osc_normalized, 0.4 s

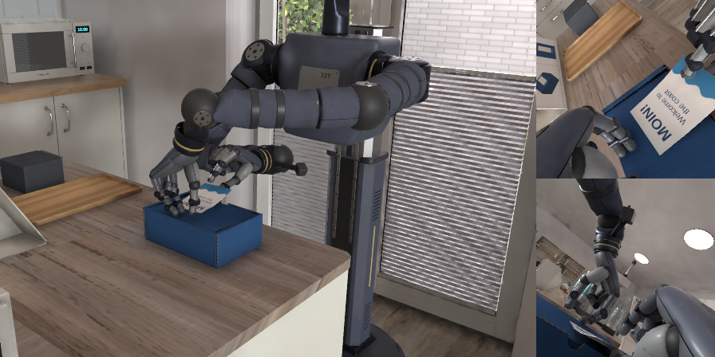R 495 1 971, 86 -6 -50, 50 -4 86, 9, tips 14 29 124, 15 62 126, 7 42 72, -10 41 64, -22 40 57. L 628 47 962, -1 20 -98, -6 98 20, 26, tips 15 -27 124, 23 -67 126, 6 -68 125, -10 -40 66, -22 -39 60. Base. Camera 1328 833 1379, -73 -60 -32, -64 77 2

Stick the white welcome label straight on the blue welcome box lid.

[-0.047, -0.138, -0.229, -0.003, 0.111, 0.134, 0.86, 0.003, 0.011, 0.005, 0.000, 0.000, 0.000, 0.000, 0.000, 0.000, 0.000, -0.008, 0.011, -0.005, -0.002, 0.006, 0.000, 0.000, 0.000, 0.000, 0.000, 0.000, 0.39, 0.000, 0.000, 0.000, 0.000, 0.000, 0.000, 0.001, 0.011, 0.003, 0.000, 0.000, 0.000, 0.000, 0.000, 0.000, 0.000, 0.000, 0.000]
